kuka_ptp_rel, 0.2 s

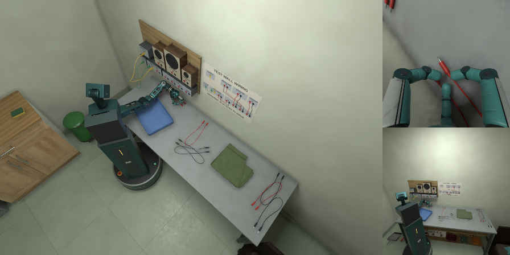R joints 57 59 45 -71 -87 -105, 248 -602 22, -41 -35 -84, 64 55 -54, 21, tips 0 -19 136, 16 9 137, -17 10 136. Torso joints 426. Base. Camera -979 -355 1620, 50 -14 -86, -29 -96 0

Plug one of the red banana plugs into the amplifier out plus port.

PTP_REL {A1 0.60, A2 0.17, A3 -2.17, A4 0.10, A5 1.22, A6 1.72}
GRIP(21.4)
